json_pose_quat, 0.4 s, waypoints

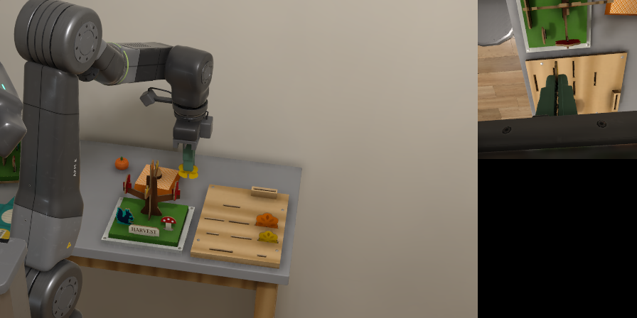R 451 -194 170, 0 -1 -100, 100 -1 0, 2. Base. Camera -857 -395 1102, 82 6 -57, 12 -99 6
{"arm": {"position": [0.451, -0.194, 0.170], "rotation": [0.004, 0.712, 0.702, -0.001], "gripper": 0.002}, "base": [0.000, 0.000, 0.000]}

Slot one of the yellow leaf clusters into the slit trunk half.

{"arm": {"position": [0.426, -0.118, 0.177], "rotation": [0.001, 0.713, 0.702, 0.001], "gripper": 0.000}}
